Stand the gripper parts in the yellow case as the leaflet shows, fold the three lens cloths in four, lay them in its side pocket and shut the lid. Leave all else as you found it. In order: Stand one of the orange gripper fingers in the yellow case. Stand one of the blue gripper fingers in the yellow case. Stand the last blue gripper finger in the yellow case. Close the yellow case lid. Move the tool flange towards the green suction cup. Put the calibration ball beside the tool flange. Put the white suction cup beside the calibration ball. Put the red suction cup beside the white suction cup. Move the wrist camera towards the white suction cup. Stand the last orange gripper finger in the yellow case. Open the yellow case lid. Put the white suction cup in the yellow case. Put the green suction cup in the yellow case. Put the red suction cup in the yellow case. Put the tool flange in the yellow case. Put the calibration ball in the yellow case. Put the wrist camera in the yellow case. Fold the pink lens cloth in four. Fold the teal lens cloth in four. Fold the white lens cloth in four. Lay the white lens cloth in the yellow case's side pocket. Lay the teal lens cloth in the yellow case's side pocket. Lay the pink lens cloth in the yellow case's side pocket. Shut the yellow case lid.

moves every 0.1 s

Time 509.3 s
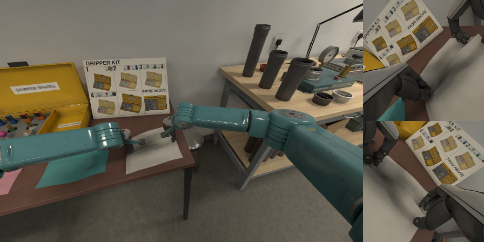C541 R487619358500600500451500587028t515525625i521567625m504568625e568562312 L445619340501600500529500404000t515460625i521450626m505452624e398550270 E486541

Rt500506500i500495500m500496500
Rt501506500i500495500m500496500
Rt501506500i500495500m500496500
Rt501506499i500495500m500496500
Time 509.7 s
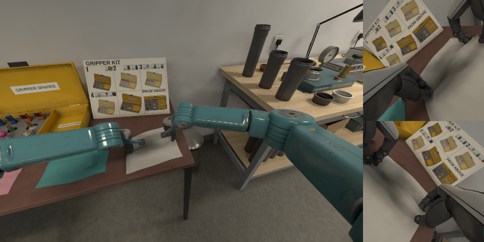C541 R487619358500600500451500587016t515530625i521560625m504563625e568562312 L445619340501600500529500404000t515460625i521450626m505452624e398550270 E486541

Rt500506500i500495500m500495500
Rt500505500i500495500m500495500
Rt500504500i500495500m500495500
Rt500506500i500494500m500495500
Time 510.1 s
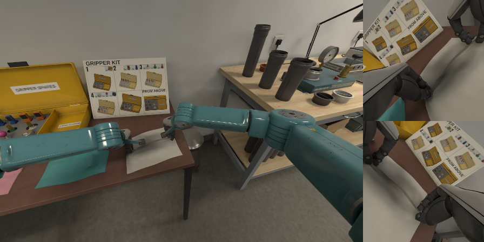C541 R487619358500600500451500587005t515536625i521554626m504557625e568562312 L445619340501600500529500404000t515460625i521450626m505452624e398550270 E486541

Ri500494499m500495500
Rt500507499i500493498m500495500
Rt500502499i499497499m500495500
Rm500495500
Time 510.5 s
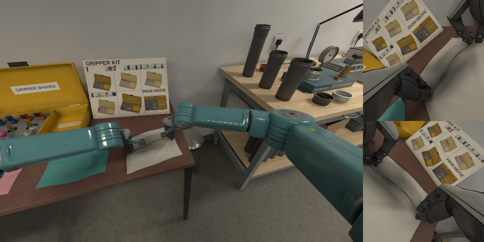C541 R487619358500600500451500587000t515537625i522552626m504552626e568562312 L445619340501600500529500404000t515460625i521450626m505452624e398550270 E486541

Rt501506499i499496499m500499500
Rt502520493i499488495m501496497
Rt504533485i498479490m501492494
R501504500t506539479i496474486m501489493
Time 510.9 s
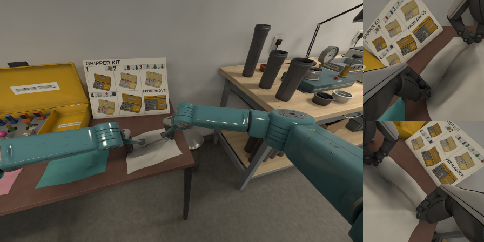C541 R487619358500600500451500587000t514540624i522550626m505551625e568562312 L445619340501600500529500404000t515460625i521450626m505452624e398550270 E486541

Rt506537481
Ri497476487
R501504500
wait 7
R501501501 L499501500
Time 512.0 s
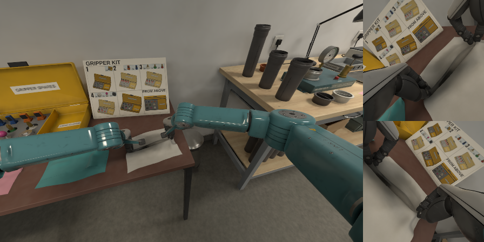C541 R487619358500600500451500587000t514542624i522550625m505551625e568562312 L445619340501600500529500404000t515460625i521450626m505452624e398550270 E486541

R501498501 L499497500
R500493500 L499492500
R500488500 L500488500
R500487500 L500487500
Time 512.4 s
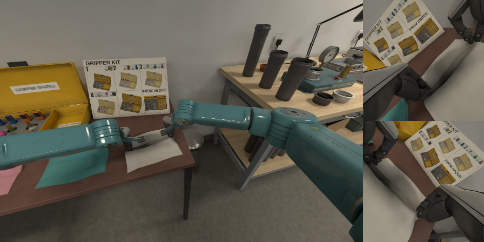C541 R487616358500600500451500587000t513542624i522550625m505551625e569561312 L445616339500600500529500404000t515460625i521450626m505452624e397549270 E486541

R500488500 L500487500
R500489500 L500488500
R500490500499501500500 L500490500
R500492500 L500492501
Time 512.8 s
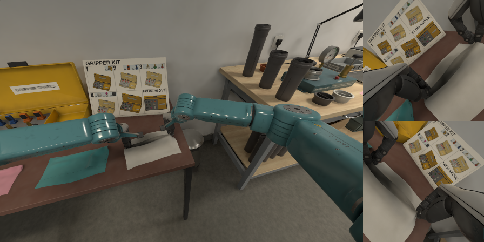C541 R487611358500600499451501587000t513542624i522550625m505551625e569559313 L445611339500600500529500404000t515460625i521450626m505452624e397546269 E486541

R499494500 L500494501
L500497500
hold
R500500500
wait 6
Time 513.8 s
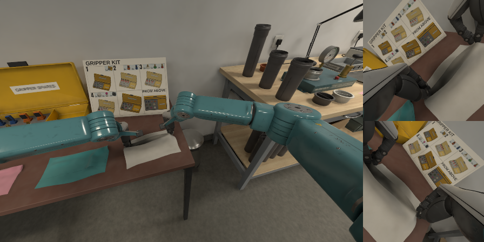C541 R487610358500600499451501587000t513542624i522550625m505551625e569558313 L445610339500600500529500404000t515460625i521450626m505452624e397545269 E486541

R501494498 L500494499
R501486496500501499500 L500487498499501500500
R501479495500502499500 L500480498e498486499
R501476494499502499500 L501477497499502500500e498484499
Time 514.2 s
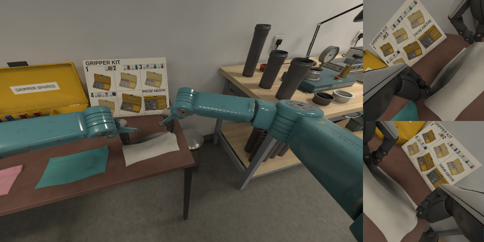C541 R488605357501600499453501588000t514542624i522550625m505551625e569556314 L445605339500600499528499404000t515460625i521450626m505452624e396542269 E486541

R502474493499502500500 L501475497499502500500
R502474493499502500500 L501475496498502500500
R502475491498503499500e501484502 L501475494498503500500
R503478487498503499500 L501477491498503500500
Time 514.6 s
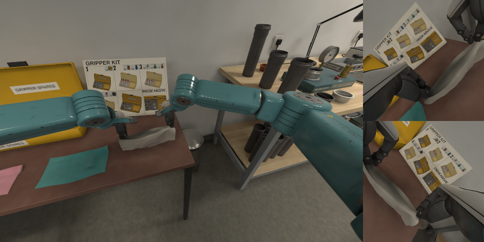C541 R488594353501600498456503590000t514542624i522550625m505551625e570550314 L445594337500600497525497403000t515460625i521450626m505452624e394536268 E486541

R504483482498503499500 L503482486497502499500
R506489478497502499500 L505488481496503499500
R507495476496502498500 L505494478496503499500
R507498475496502498500 L506497477496502498500
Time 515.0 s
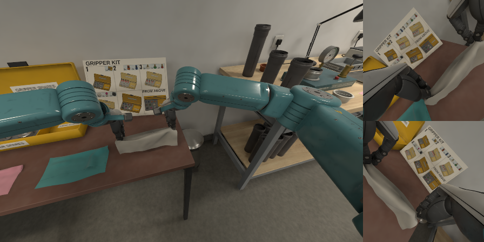C541 R491589344502600494459507591000t514542624i522550625m505551625e572548314 L447589329501600493521493402000t515460625i521450626m505452624e392534265 E486541

R506499474496502499500 L506499476496502498500e494495494
R507499474496503499500 L506499476496502499500
R507499475496503499500 L506500476496502499500
R507500475496502499500e504497499 L506500476496502499500
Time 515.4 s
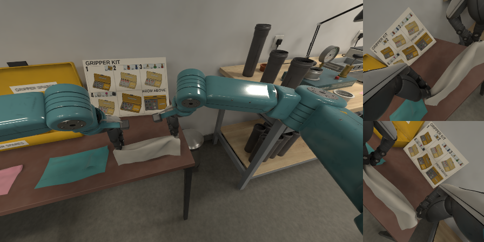C541 R494588333503599489463512592000t513542624i522550625m505551625e575548314 L450588319503599488518487402000t515460625i521450626m505452624e389532262 E486541

R506503474496501499500e504498499 L506503476495502499500
R506504474496501498500 L506506477495502498500
R506507476495501498500 L505509477495501498500
R506510477494501498500 L505510478495500499500
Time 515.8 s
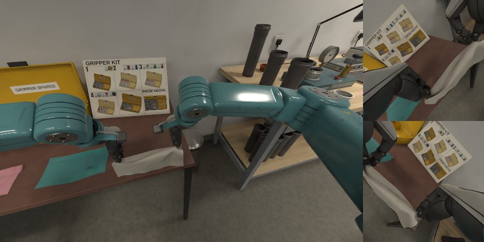C541 R497590322505598483464518592000t514542624i522550625m505551625e576548314 L452590308505598482515481403000t515460625i522449626m505452624e387533261 E486541

R507513478494500498500 L506513479494500499500
R506515479495500499500 L506516482494500499500
R504519483495500499500 L504519485495500499500
R503522487495500499500 L503521488496500499500
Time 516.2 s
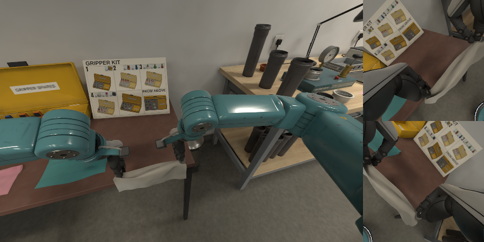C541 R499596313507597475465526590000t513542624i522550625m505551625e577552313 L455597300506596474515473405000t515460625i522449626m505452624e387536261 E486541

R503523491496500499500 L502522492497500499500
R502521493498500499500 L502520494498500499500e499508500
R502517495498500499500 L501516496498500499500
R501512497 L501511497
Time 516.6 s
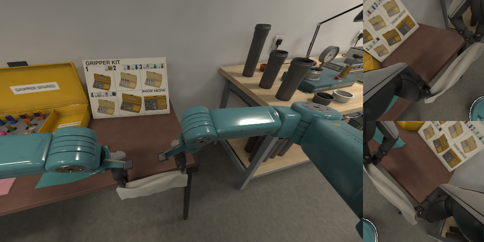C541 R500605309508595471465530589000t513542624i522550625m505551625e578557312 L456605297508595471515470406000t515460625i522449626m505452624e387540261 E486541

R500506499 L500506499
hold
hold
L500500500
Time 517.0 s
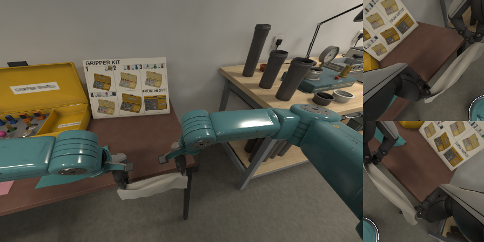C541 R500606309508595471465530589000t513542624i522550625m505551625e578558311 L456606297508595470515469406000t515460625i522449626m505452624e387541261 E486541

hold
hold
hold
hold
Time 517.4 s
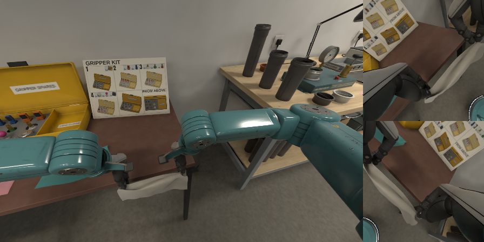C541 R500606309508595471465530589000t513542624i522550625m505551625e578558311 L456606297508595470515469406000t515460625i522449626m505452624e387541261 E486541

hold
hold
hold
hold
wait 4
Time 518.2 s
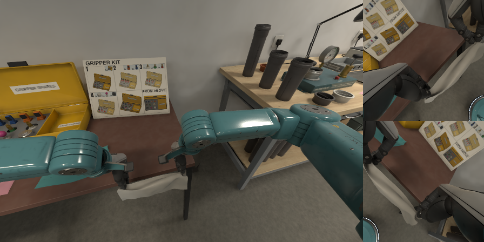C541 R500606309508595471465530589000t513542624i522550625m505551625e578558311 L456606297508595470515469406000t515460625i522449626m505452624e387541261 E486541

R500505503499500500500 L499505502499500500500
R499510506497500500500 L498510506498500499500
R497513512497500499500e498501500 L497512512497501499500
R495512516497500499500 L496511517497501499500
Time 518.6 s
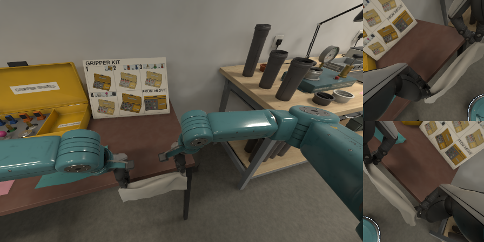C541 R500610312509594468466533588000t514542624i522550625m505551625e578559311 L455610299509594468514467407000t515460625i522449626m505452624e388543261 E486541

R495508520497500500500 L494509520498500499500
R495506521498500500500 L494506521498500499500
R494504522499500500500 L494504522
R494504522499500500500 L494504522499500499500
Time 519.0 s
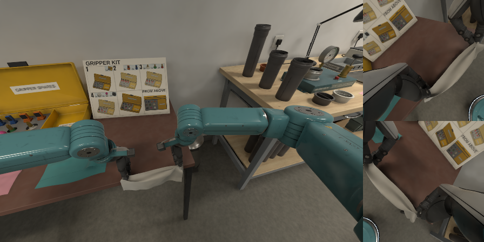C541 R497613320510593464466537587000t513542624i522550625m505552625e575559312 L453613308510593465513463408000t515460625i522449626m505452624e390545263 E486541

R494503522499500500500 L494503522
R494503522 L494503522499500500500
R494503522499500499500 L494503522499500500500e508498508
R494503522 L494502522
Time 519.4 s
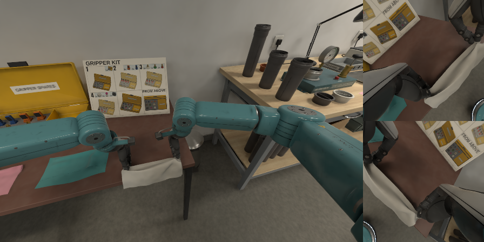C541 R495614330510592463466539586000t513542624i522550625m505552625e571559313 L450614317510592463513462409000t515460625i522449626m505452624e393545266 E486541

R494502522 L494501522
R494502522500500500500 L494502522500500500500
R494502522 L494503522499500500500
R494502522499500500500e486496502 L494502522
